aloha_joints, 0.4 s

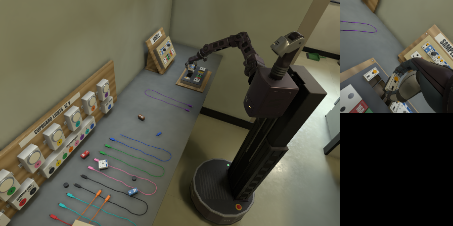R joints 23 100 -65 75 147 -21 -48, 344 -607 116, 0 1 -100, 98 -17 0, 40, tips 13 13 104, 20 66 105, 5 66 105, -9 35 47, -18 35 43. Torso joints 742. Base. Camera 634 841 1026, -9 -71 -70, -99 2 10
[0.406, 1.737, -1.136, 1.315, 2.566, -0.374, -0.835, 0.49, 0.013, 0.013, 0.104, 0.020, 0.066, 0.105, 0.005, 0.066, 0.105, -0.009, 0.035, 0.047, -0.018, 0.035, 0.043, 0.742, 0.000, 0.000, 0.000]

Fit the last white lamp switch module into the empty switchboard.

[0.320, 1.684, -1.106, 1.204, 2.509, -0.304, -0.638, 0.31, 0.014, 0.025, 0.103, 0.020, 0.060, 0.105, 0.005, 0.060, 0.104, -0.009, 0.035, 0.047, -0.018, 0.035, 0.043, 0.742, 0.000, 0.000, 0.000]
